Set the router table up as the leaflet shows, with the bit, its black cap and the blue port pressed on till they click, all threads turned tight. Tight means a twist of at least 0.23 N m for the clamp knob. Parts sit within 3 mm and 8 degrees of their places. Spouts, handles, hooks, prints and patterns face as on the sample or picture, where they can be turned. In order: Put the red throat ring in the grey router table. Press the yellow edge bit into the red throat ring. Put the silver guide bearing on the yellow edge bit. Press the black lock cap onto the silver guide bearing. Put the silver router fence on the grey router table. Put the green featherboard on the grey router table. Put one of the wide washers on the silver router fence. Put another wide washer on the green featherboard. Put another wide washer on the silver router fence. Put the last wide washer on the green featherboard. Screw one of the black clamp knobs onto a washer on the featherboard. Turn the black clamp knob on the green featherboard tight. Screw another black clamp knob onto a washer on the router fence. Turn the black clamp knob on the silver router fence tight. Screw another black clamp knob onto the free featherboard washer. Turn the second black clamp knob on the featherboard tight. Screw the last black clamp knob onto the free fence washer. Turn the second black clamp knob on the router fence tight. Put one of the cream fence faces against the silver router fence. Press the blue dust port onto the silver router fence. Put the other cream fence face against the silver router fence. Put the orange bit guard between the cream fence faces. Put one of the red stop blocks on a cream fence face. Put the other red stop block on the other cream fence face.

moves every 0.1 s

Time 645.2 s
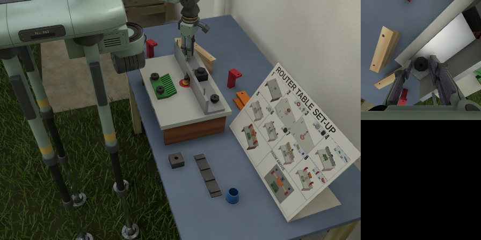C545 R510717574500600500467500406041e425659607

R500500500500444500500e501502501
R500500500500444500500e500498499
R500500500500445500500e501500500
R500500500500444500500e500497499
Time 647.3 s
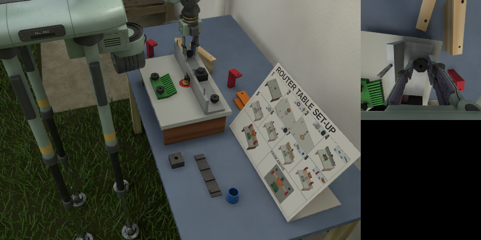C545 R510717574500600500591500541031e425657606

R500500500500507500494
R500500500500528500500
R500500500500547500500e507528512
R500500500500555500500
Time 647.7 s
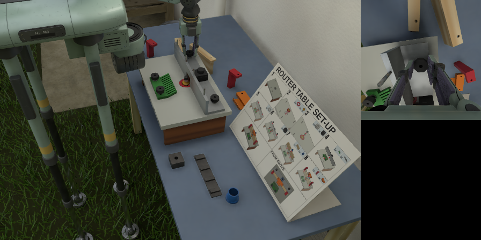C545 R510717574500600500599500516031e427663609

R499500500500557500500
R499500500500556500500e503512504
R499500500500556500500e501507502
R499500500500556500500e499501500
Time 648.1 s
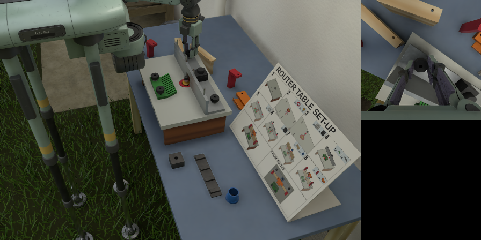C545 R510717574500600500571500429031e429671611

R499500500500555500500e499499499
R499500500500556500500e499499499
R498500500500557500500e499497498
R498500501500557500500e499502500
